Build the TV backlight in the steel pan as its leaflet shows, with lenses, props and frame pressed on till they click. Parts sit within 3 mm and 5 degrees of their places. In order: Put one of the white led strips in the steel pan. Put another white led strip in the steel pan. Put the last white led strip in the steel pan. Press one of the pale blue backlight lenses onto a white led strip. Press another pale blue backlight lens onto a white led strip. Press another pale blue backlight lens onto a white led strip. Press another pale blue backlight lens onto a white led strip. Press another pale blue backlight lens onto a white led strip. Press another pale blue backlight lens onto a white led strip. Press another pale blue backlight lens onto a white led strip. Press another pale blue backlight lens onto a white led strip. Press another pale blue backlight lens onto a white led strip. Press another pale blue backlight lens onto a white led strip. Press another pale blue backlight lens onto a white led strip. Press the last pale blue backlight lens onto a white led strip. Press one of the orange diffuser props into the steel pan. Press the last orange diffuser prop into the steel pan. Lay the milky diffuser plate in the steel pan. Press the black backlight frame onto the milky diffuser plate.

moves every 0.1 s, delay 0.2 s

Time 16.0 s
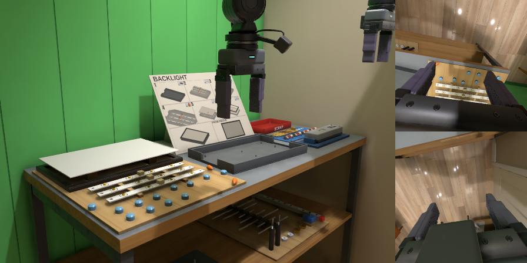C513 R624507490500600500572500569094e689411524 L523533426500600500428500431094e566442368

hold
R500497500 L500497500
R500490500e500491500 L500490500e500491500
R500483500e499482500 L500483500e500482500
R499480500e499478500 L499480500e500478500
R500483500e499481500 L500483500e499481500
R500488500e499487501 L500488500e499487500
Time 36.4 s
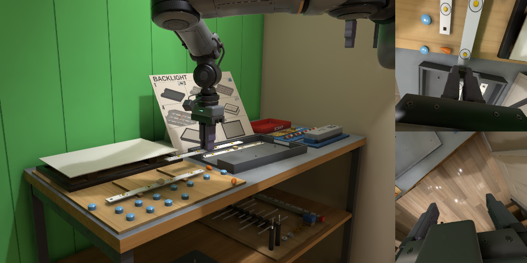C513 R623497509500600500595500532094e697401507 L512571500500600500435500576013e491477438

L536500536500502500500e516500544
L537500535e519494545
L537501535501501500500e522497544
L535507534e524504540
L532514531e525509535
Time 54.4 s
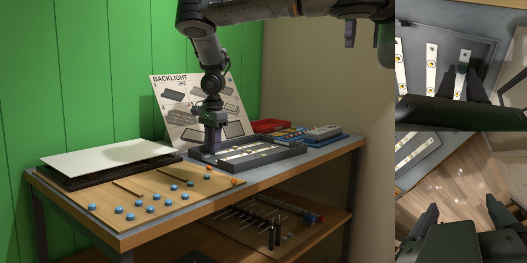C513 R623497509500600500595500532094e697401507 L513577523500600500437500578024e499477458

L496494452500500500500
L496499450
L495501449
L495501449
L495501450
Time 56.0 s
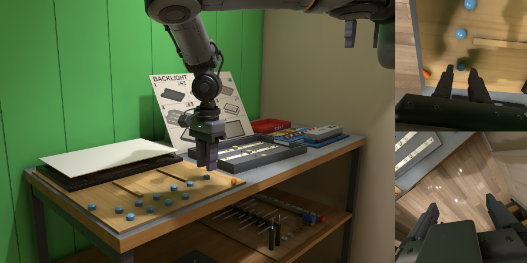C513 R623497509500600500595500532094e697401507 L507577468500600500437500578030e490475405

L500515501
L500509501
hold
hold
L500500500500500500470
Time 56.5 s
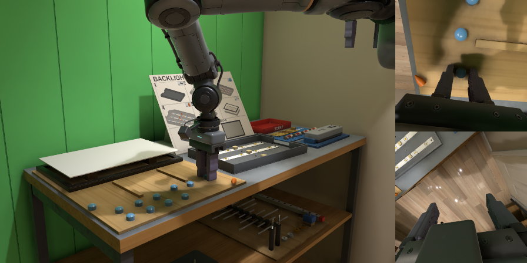C513 R623497509500600500595500532094e697401507 L507584468500600500437500578030e490476408

hold
hold
hold
hold
hold
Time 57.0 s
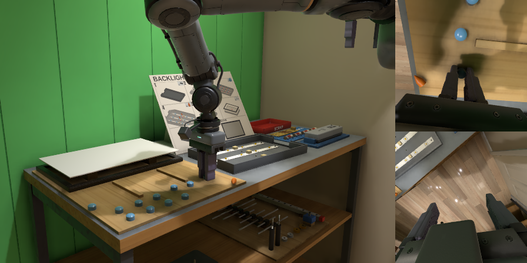C513 R623497509500600500595500532094e697401507 L507584468500600500437500578016e490476408

L500498500
L500488501
L502478506
L506477522e497495516
L510480538e496496536
L512487548e497496548
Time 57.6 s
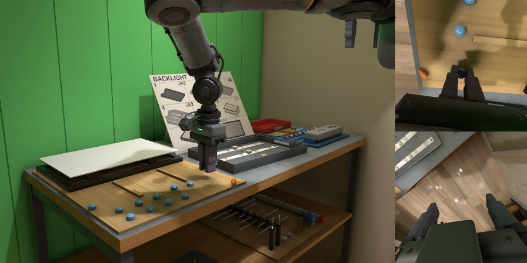C513 R623497508500600500595500532094e697401507 L509577472500600500437500578016e489475410

L514495549
R500500500 L514499550
L515501551
L514501551
L514500550
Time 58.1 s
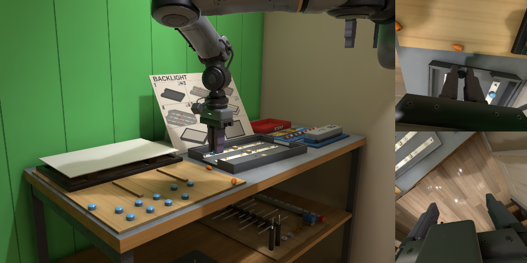C513 R623497509500600500595500532094e697401507 L516574499500600500437500578016e491475438

L514499550
L514500550
L514502550e524502544
L513505547e526503541
L510510535e522505530
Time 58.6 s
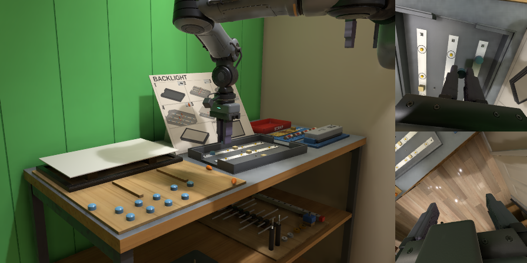C513 R623497509500600500595500532094e697401507 L524574527500600500437501578016e502477464

L506515520e516507520
L502510509
L500503503
hold
hold
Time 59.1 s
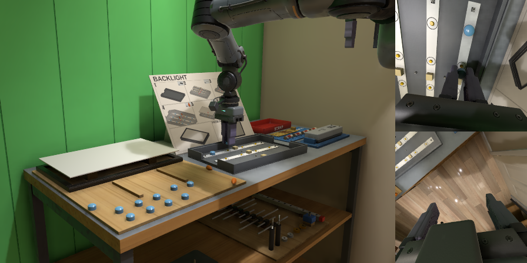C513 R623497509500600500595500532094e697401507 L528579538500600500437500578016e510479474

L500506499
L499512499
L500513499
L500510500
L499507500
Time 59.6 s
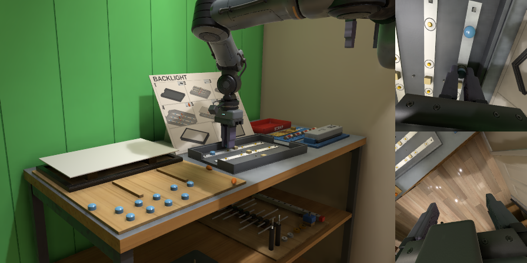C513 R623497509500600500595500532094e697401507 L527583538500600500437500578016e510481474

L500504500
hold
L500500500
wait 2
L500506500
L500510500
L500510499
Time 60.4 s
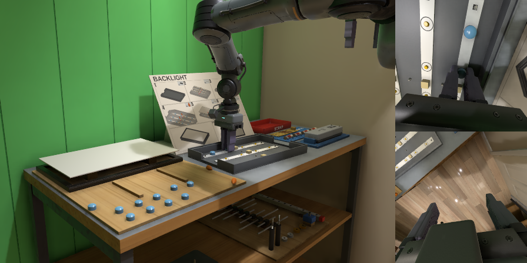C513 R623497509500600500595500532094e697401507 L527585538500600500437500578016e511482475

hold
hold
L500505499
L500501499500500500510
L500500499500500500507
hold
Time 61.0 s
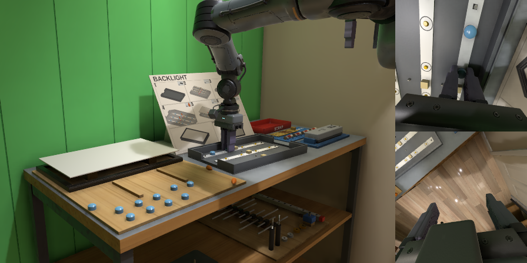C513 R623497509500600500595500532094e697401507 L527585538500600500437500578016e511483475

hold
L500498500
L499488499
L497477494500499500506
L492475479500496500500
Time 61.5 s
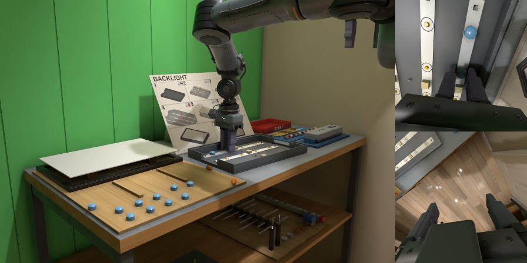C513 R623497509500600500595500532094e697401507 L527583538500600500437500578023e510481474

L487479462500492500500
L483488452500487500500
L482495450500484500500e475494453
L482499450500483500500
L482500450500483500500
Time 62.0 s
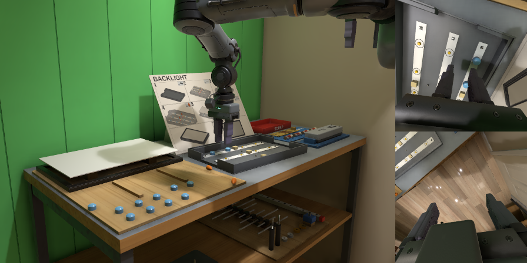C513 R623497509500600500595500532094e697401507 L520573518500600501424499565029e497476454

L482501449499483499500
L482500449499483499500
L481500450500483500500
L481501449500483500500
L482501449499483500500
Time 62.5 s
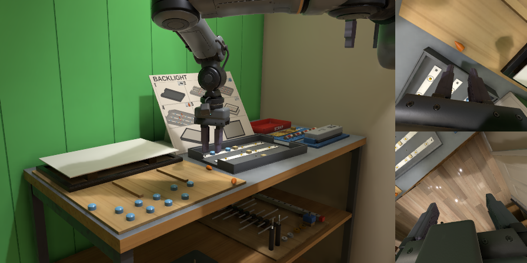C513 R623497509500600500595500532094e697401507 L509573490500600501407500536029e489476425

L482500450499484500500
L482501450500488500500
L483503451500492500500
L487508462
L491511476
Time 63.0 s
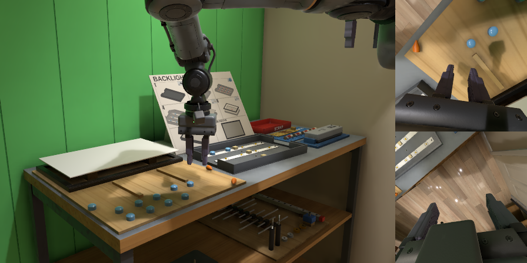C513 R623497509500600500595500532094e697401507 L499574462500600500401500511029e492473396

L495507489
hold
L500500500
hold
L500501500
L500507501
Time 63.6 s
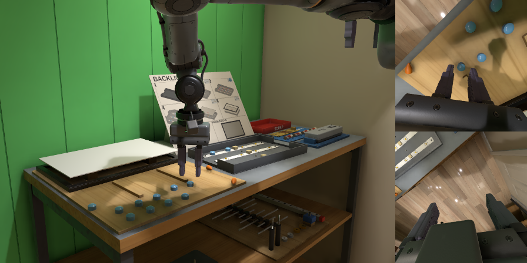C513 R623497509500600500595500532094e697401507 L496577455500600500401500511029e494472391

L500514501
L500516500
L500515499
L500509500
hold
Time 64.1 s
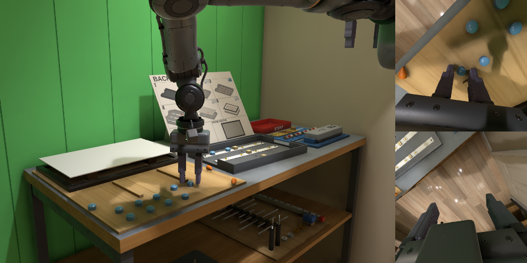C513 R623497509500600500595500532094e697401507 L496583455500600500401500511029e493473394

hold
L500500500500500500470
L500500500
hold
hold
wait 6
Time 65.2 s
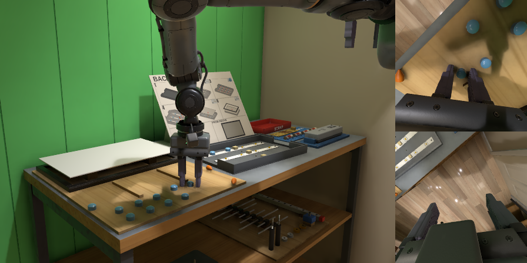C513 R623497509500600500595500532094e697401507 L496584455500600500401500511024e492474394

L500498500
L501489502
L503480506
L509477519
L515479534500501500500
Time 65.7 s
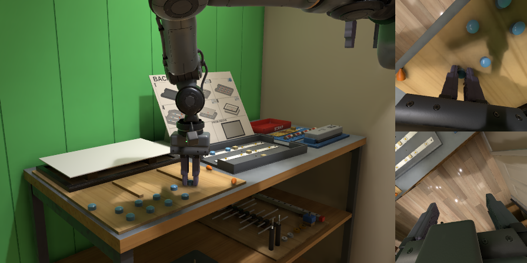C513 R623497509500600500595500532094e697401507 L497581456500600500401500511016e493473393

L519487543500507500500
L521495546500513500500e490503548
L522499546500515500500
L521499547500515500500
L522501546500516500500
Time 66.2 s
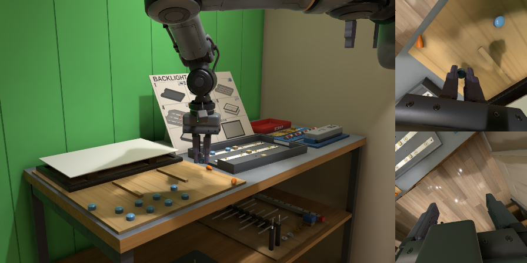C513 R623497509500600500595500532094e697401507 L506573476500600500403500524016e489474414

L522501546500516500500
L521500546500515500500
L521499546500515500500
L522500546500516500500e514498549
L522500546501516500500
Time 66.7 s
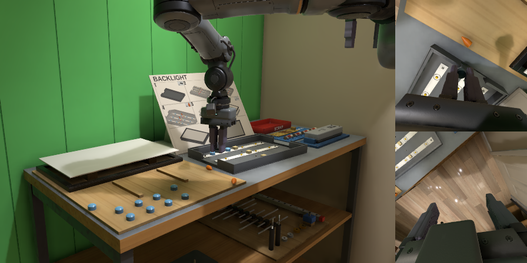C513 R623497509500600500595500532094e697401507 L518573502500600500414500551016e492477443

L521499546501515500500
L521500546500515500500
L521501546500512500500
L521501546500508500500
L521502545501505500500
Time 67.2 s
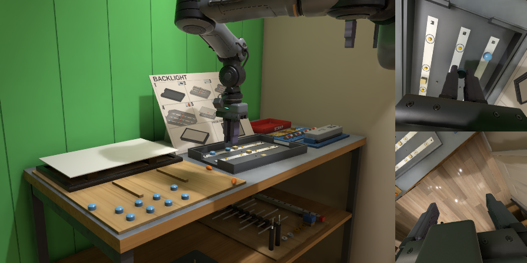C513 R623497509500600500595500532094e697401507 L531574527500600500433500574016e505477468

L520504543
L515510531
L509514519
L503510508
hold
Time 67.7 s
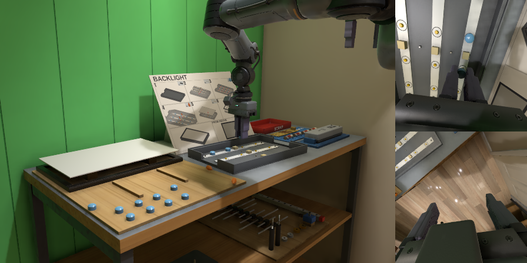C513 R623497509500600500595500532094e697401507 L541577548500600500438500578016e521481484

hold
hold
L500506499
L500512499
L501513499
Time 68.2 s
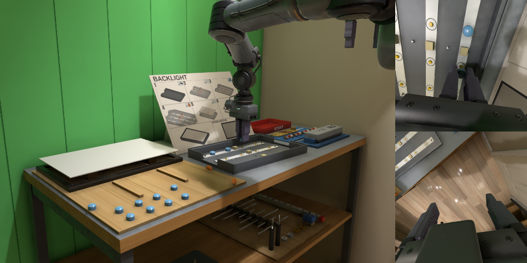C513 R623497509500600500595500532094e697401507 L541579550500600501437500578016e521482485

L501511500
L499507500e502500501
L499504500
hold
hold
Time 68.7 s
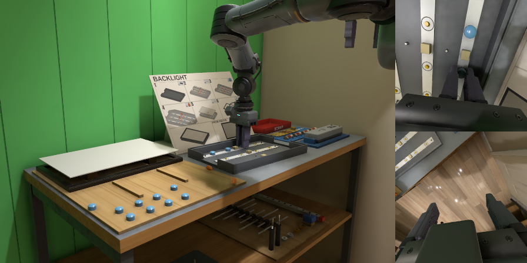C513 R623497509500600500595500532094e697401507 L541584549500600501437500578016e523483485

hold
L500506499
L500510499
L500511499
hold
hold
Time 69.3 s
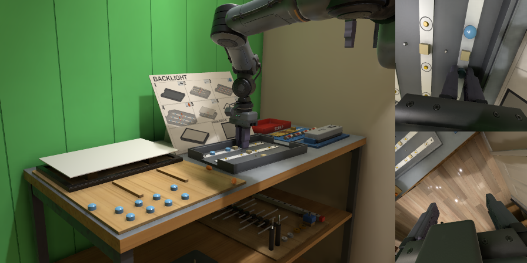C513 R623497509500600500595500532094e697401507 L541585549500600500437500578016e523484486

L500505499
L500501499500500500510
L500500499500500500508
hold
hold
hold
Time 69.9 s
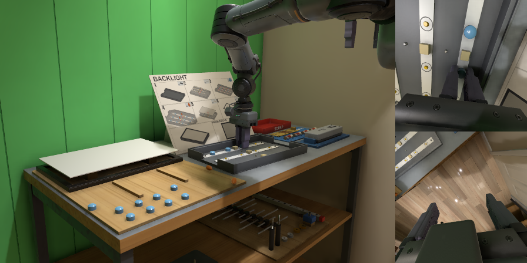C513 R623497509500600500595500532094e697401507 L541585549500600500437500578016e523484485

hold
L500498500
L499488499
L496477494500500500506
L488475480
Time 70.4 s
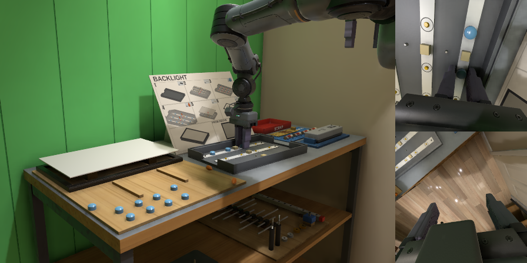C513 R623497509500600500595500532094e697401507 L541584549500600500437500578024e522483485

L481479464
L476488454
L475495452e466493458
L475499452e471494458
L474500452e474497455
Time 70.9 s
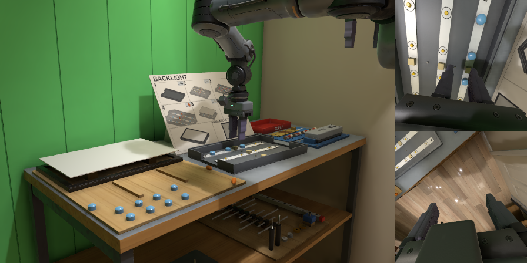C513 R623497509500600500595500532094e697401507 L532574532500600501437499578030e504477467

L474501452e477497453
L474502451e481498453
L474500452
L474500452
L475501452
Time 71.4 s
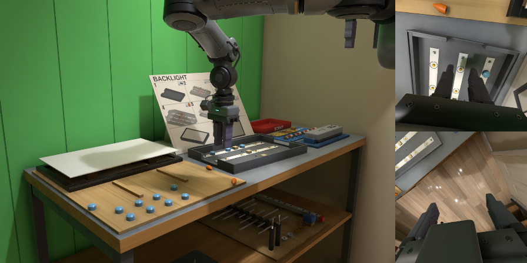C513 R623497509500600500595500532094e697401507 L518573506500600501437500578030e492475440

L475500452
L474500452
L474500452
L475500452
L475501452
